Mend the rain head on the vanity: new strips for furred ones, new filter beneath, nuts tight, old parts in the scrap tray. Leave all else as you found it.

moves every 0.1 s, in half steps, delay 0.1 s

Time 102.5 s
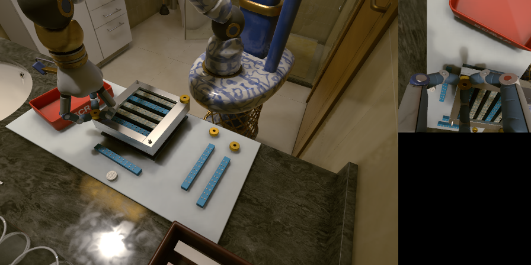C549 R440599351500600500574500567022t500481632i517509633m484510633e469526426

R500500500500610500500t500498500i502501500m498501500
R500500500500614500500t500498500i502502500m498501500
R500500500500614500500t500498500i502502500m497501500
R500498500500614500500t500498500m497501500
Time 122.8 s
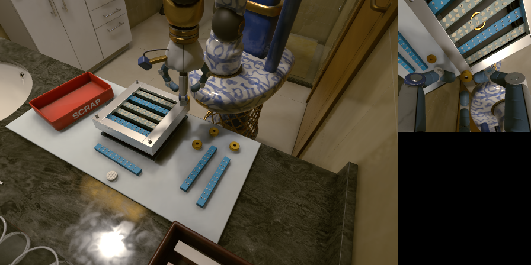C549 R492593366500600500502500600037t500473633i523513633m477513632e520501437

hold
R499504504t500502499i499499499m501500500
R498512506502498499500t500504498i496498498m504498498
R499526504t500501500i499500500m501500500
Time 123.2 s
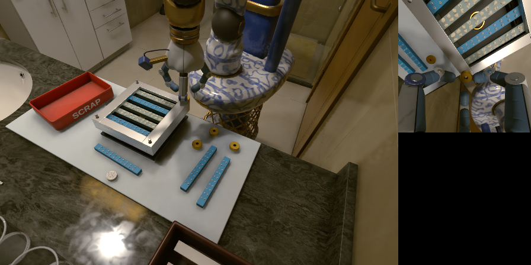C549 R492594367500600500502500600036t500474632i523513632m477513632e520501437

R499536502t500502499i497499499m502499499
R500524500t500504499i495497498m504497498
R500508500t500500501i500500501m500500501
hold
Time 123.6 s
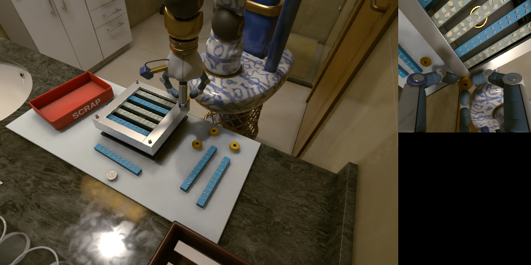C549 R492599367500600501502499600028t500478631i518511631m481511630e518501435

hold
Rt500502500i498499501m501499501
Rt500505500i496498500m504498500
Ri496497500
Rt500504500i495497500m504498500
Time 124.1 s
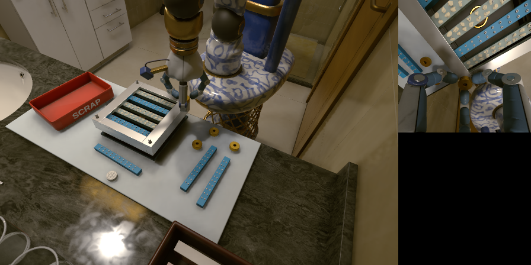C549 R492599367500600501502499600028t500478633i519511633m481511633e518501435

Rt500504500i500500499m499500500
Rt500501500i500500499
Rt500502498i494496496m506497497
Rt500506495i488493493m512493493
R500500500500492500500
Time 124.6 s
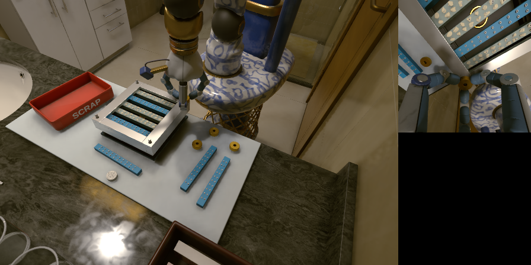C549 R492599367500600501502499600022t500482632i517509632m483510632e518501435

R500498500500450500500m510495494
R500498500499406502500
R500498500499384502500t500505497
R500498500500380500500t500506496i489494493m512496493
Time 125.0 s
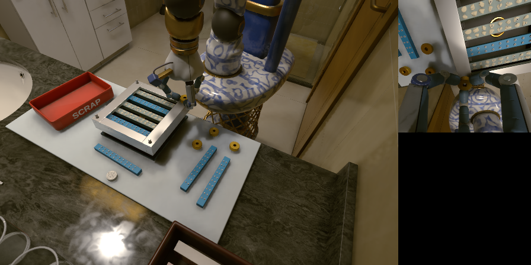C549 R492599367499600501457499590021t500482632i516509632m482508632e518501435

R500500500500378500500t500507496i488493492m514495492
R500500500500378500500t500508495i486492491m515494491
R500500500499378502500
R500500500499378502500
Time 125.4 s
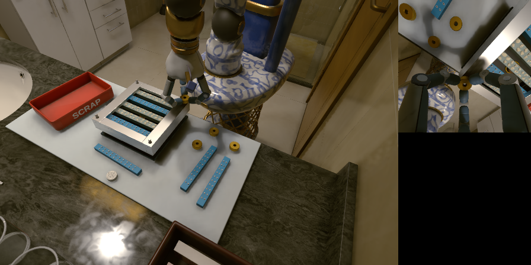C549 R492599367499600500403499524021t500482632i516508632m483508632e518501435

R498500499502378501500
R498500499502378501500
R498500499500378500500
R498500499499378502500
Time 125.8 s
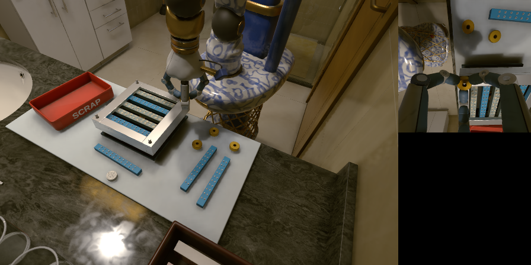C549 R492599367499600499421499439021t500482632i516508632m483508632e518501436

R499500498501378502500
R499500498501380502500m515495490
R499500498502380501500
R499500498500378500500
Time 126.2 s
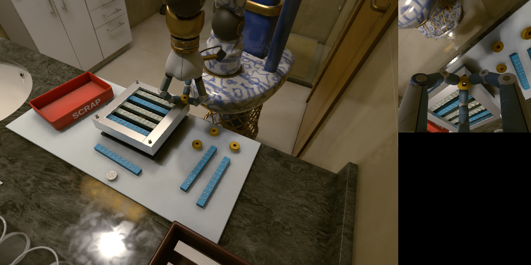C549 R492599367500600499509499400021t500482632i516507632m483508632e518501436

R499500498500378500500
R499500498499378502500
R499500498501378502500
R499500496501378502500
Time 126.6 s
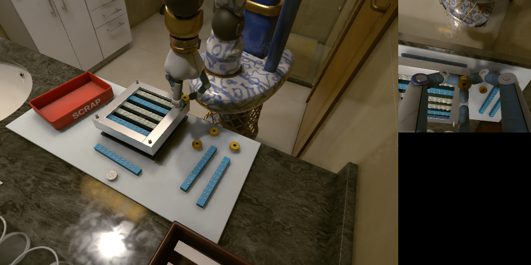C549 R492599367500600499576499435021t500482632i516507632m483508632e518501436

R499500496499378502500
R499500496499378502500
R501500498499380502500
R501500498499378502500
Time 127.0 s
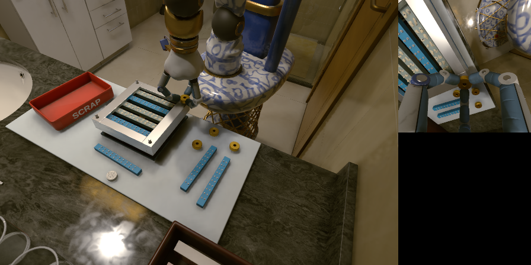C549 R492599367500600500598500519021t500482632i517507632m484509632e518501436

R501500498499378502500
R501500496501386502500i485495491m513494491
R501500496499428502500
R501502498500472500500
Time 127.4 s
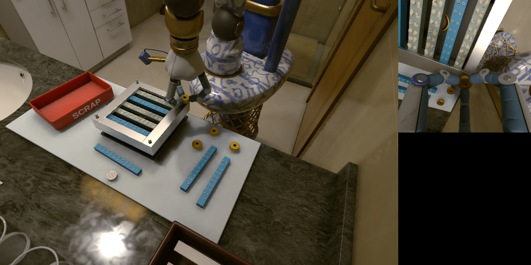C549 R492599367500600500552500585020t500482632i517508632m484509632e517501436

hold
hold
R501500498500506500500t500506496i488496493m510494493
R501502498500518500500t500502499i495498498m504498498
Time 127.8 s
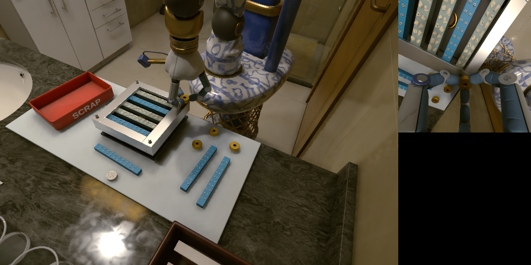C549 R492599367500600500549500587020t500483632i517508633m484510632e517501436

R501502498500554500500t500499500i500500501m499500500
R501500498498594499500t500498500i501500500m499500500
R501500498498614499500t500498500i501501500m498500500
R502500501501616498500t500497500i501502499m498501500
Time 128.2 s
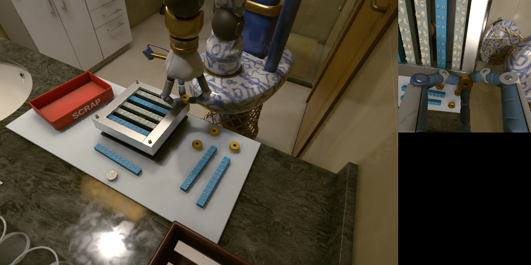C549 R492599367500600499588501547025t500481632i520508633m483510632e518501436

R500500500501616498500t500496500i502503499m497502500
R500500500501616498500t500497500m498501500
R500500500500616500500m498501500
R500500500500614500500i500501500
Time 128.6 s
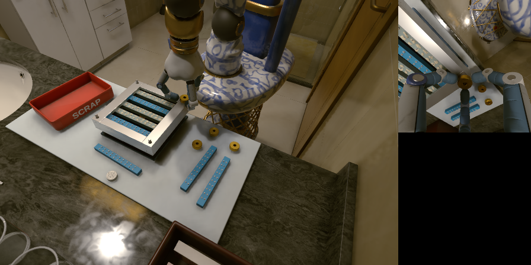C549 R492599367500600500593500464031t500477632i521511632m481512632e518501435

R500500500498614499500t500499501
R500500500499616498500
R500500500499616498500i500501500
R500500500501616498500m499500500
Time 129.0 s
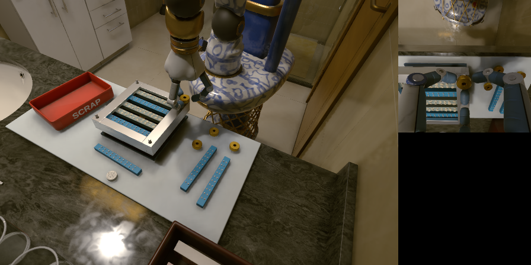C549 R492599367500600499545500411032t500476633i521511633m480512632e518501436

R500500500501616498500
R500500500500614500500
R500500500498614499500
R500498500498616499500
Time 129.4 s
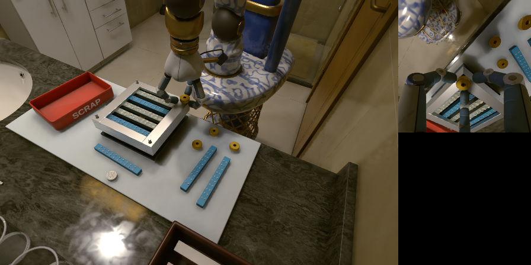C549 R492600367500600500463500407033t500476633i521512633m479512632e518501435

R500498500499616498500
R500500500501616498500
R499500502501616498500
R500500500500614500500
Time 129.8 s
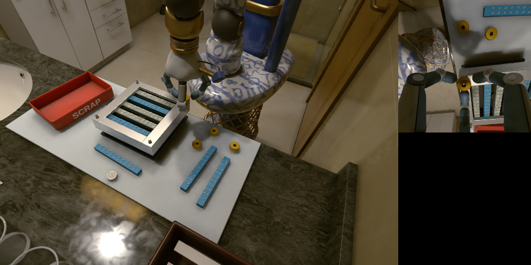C549 R492599367500600500403500477033t500476633i521512633m479512632e518501435

R500500500498614499500
R500500500498616499500
R499500502500616500500
R500498500500614500500
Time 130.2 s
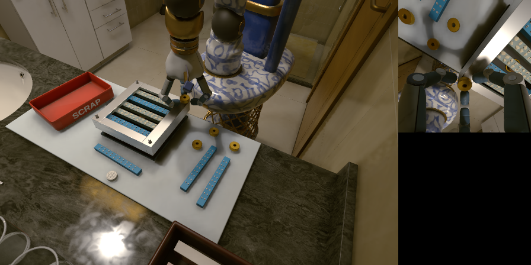C549 R492599367500600500413500549033t500476633i521512633m479512632e519501435

R500498500499614498500
R500500500499608498500
R500500500500568500500
R500500500500526500500
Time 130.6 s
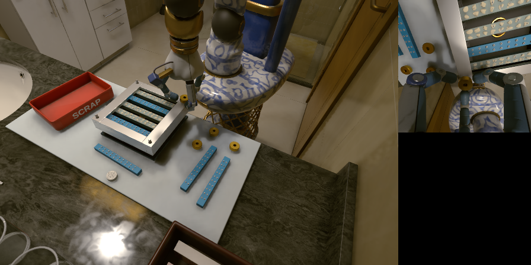C549 R492599367500600499473501596033t500476633i521512633m479512632e519501435

hold
hold
Rt500503500i498499500m502499500
Rt500505500i496498500m504498500
Rt500505500i496498500m504498500
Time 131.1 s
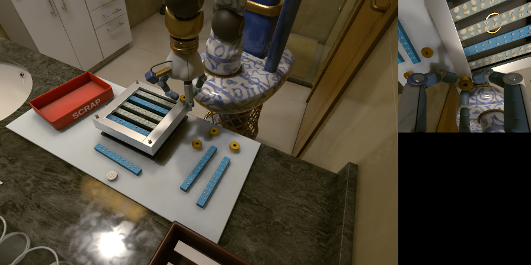C549 R492599367500600499477501597030t500478633i520512633m480512632e519501435

Rt500504500i496498500m504498500
Rt500503500i496497500m504497500
Rt500503500i500500499m499500500
Rt500500499i498499499m502499499
Rt500502498i495497497m505497497
R500500500500492500500i494497497m506497497
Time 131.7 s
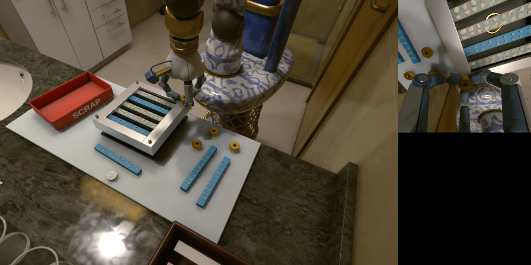C549 R492599367500600499477501597023t500482633i518510633m482510633e519501435

R500500500500452500500m505497497
R500500500501406502500
R500498500501384502500i496497497
R500498500502380501500m505499497
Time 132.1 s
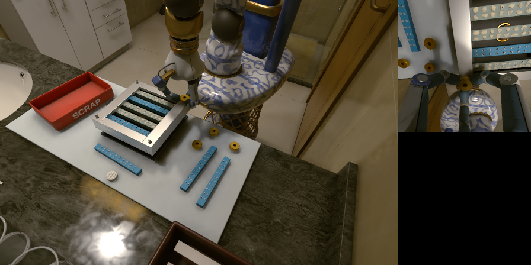C549 R492599367500600500437500577021t500482632i516510632m483509632e519501435

R498500499500378500500
R498500499500378500500
R500498500502378501500i497497498
R500498500502378501500
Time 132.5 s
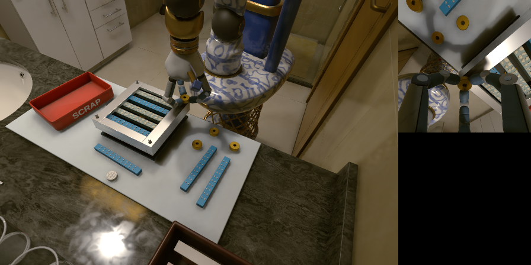C549 R492599367500600500400500499021t500482632i516509632m483509632e519501435

R498498499500378500500
R498498499500378500500
R498498499502378501500
R500498500501378502500
